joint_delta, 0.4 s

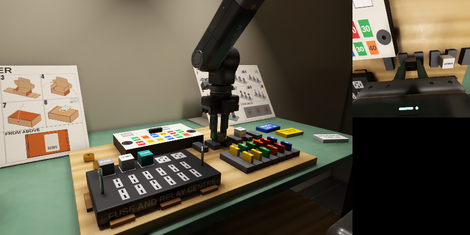R joints -6 45 94 0 41 8, 533 -13 59, 0 0 -100, -3 -100 0, 27. Torso joints 466. Camera 71 415 270, 83 -50 -25, -51 -86 0

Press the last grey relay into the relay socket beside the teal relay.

R500490500500510500473
